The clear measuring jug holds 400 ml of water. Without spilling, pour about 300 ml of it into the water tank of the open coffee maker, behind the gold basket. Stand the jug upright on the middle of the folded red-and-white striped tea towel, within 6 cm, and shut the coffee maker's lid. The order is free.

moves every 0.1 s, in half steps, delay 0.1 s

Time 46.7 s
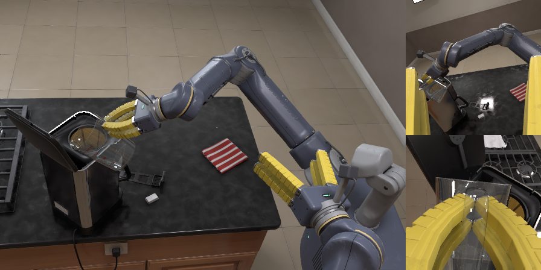C546 R459717463414552502502500600000e553705534 L562659396469507595594518530110e561712278

R508496499499498510500
R516496500500500518500
R524494500502498525500
R539492510500490530500
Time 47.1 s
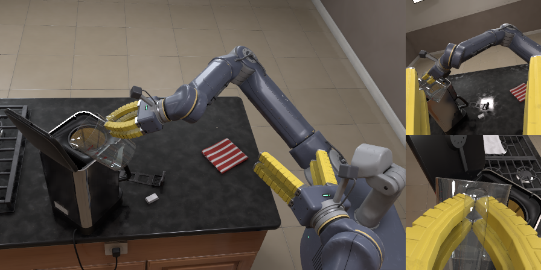C546 R460717463411545501501501600000e554707536 L562659396469507595594518530110e561712278

R554492521499482531500
R562500533497474527500
R559510539497470524500
R558516546496470523500
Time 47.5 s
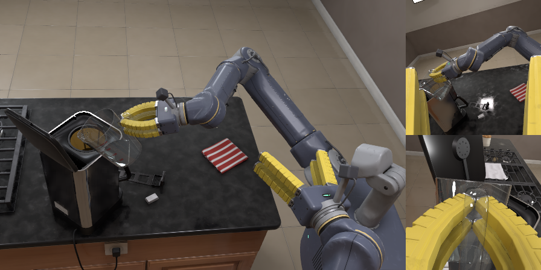C546 R472716468404524487487500599000e566721555 L562659396469507595594518530110e561712278

R561522552494470524500
R566528558493468523500
R568534565494468522500
R571538571493470520500
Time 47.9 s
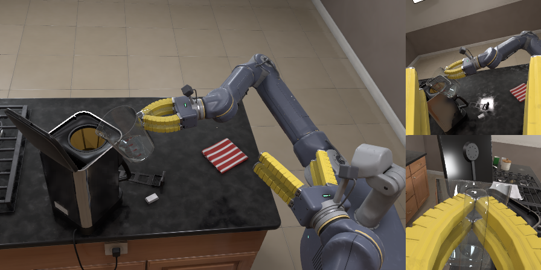C546 R484720477405508469468501595000e582735568 L562659396469507595594518530110e561712278

R572544572493474517500
R573548575491476516500
R571548574492478515500
R564544567495482512500
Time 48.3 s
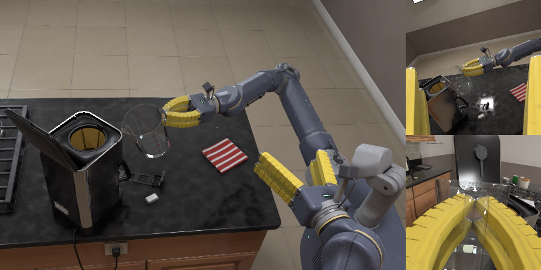C546 R499729492413494451451501587000e611750579 L562659396469507595594518530110e561712278

R553540558496486507500
R550542555495488506500
R559548563493490507500
R567554570493490507500
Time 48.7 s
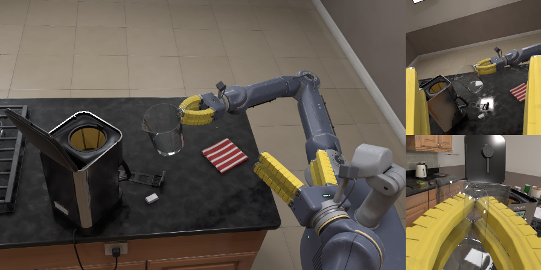C546 R511738504420487442441500581000e633758581 L562659396469507595594518530110e561712278

R568556571495490506500
R565558571496492504500
R567560572496494504500
R568560571497494503500
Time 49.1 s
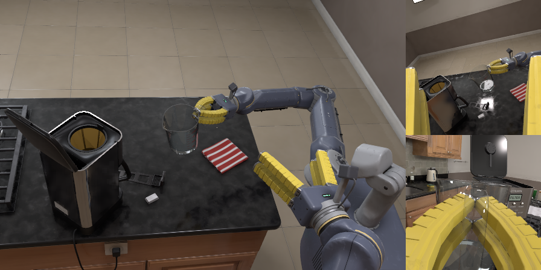C546 R527752521425480437435501576000e658773576 L562659396469507595594518530110e561712278

R567560570497496503500
R565562568497496503500
R567564570
R565564568
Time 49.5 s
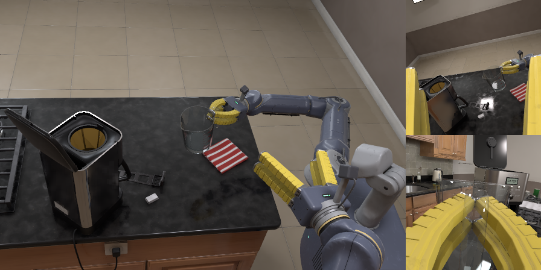C546 R542765535428478435433501574000e672778570 L562659396469507595594518530110e561712278

R565564565
R565566565
R563570564503500500500
R560570562
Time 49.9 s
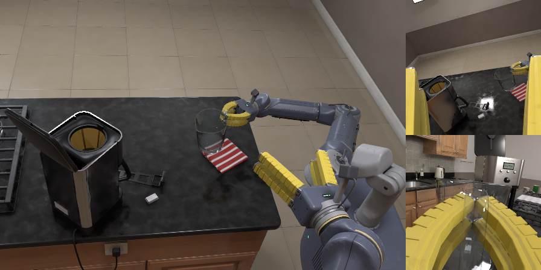C546 R554778547428478435433501574000e680781565 L562659396469507595594518530110e561712278

R554566556501502499500
R547560547
R536550537501502499500
R526542528
